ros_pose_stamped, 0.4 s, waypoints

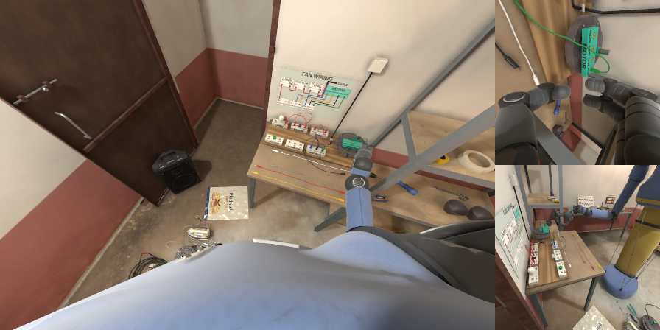R 623 -707 954, 57 -57 -59, 51 -32 80, 21, tips 0 -23 159, 15 21 160, -15 21 160. Base. Camera 122 -13 1735, 54 -4 -84, -8 -100 0
pose: {position: {x: 0.6229, y: -0.7073, z: 0.9539}, orientation: {x: 0.801, y: 0.392, z: 0.143, w: 0.428}}
gripper: {position: 0.0209}
thumb: {thumb_x: 0.0000, thumb_y: -0.0225, thumb_z: 0.1586}
index: {index_x: 0.0152, index_y: 0.0210, index_z: 0.1600}
middle: {middle_x: -0.0152, middle_y: 0.0207, middle_z: 0.1600}
base: {forward: 0.0000, left: 0.0000, turn_left: 0.000}

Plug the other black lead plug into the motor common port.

pose: {position: {x: 0.6097, y: -0.6846, z: 0.9082}, orientation: {x: 0.785, y: 0.557, z: 0.012, w: 0.271}}
gripper: {position: 0.0206}
thumb: {thumb_x: 0.0000, thumb_y: -0.0220, thumb_z: 0.1586}
index: {index_x: 0.0152, index_y: 0.0215, index_z: 0.1599}
middle: {middle_x: -0.0152, middle_y: 0.0207, middle_z: 0.1601}
base: {forward: 0.0000, left: 0.0001, turn_left: 0.000}
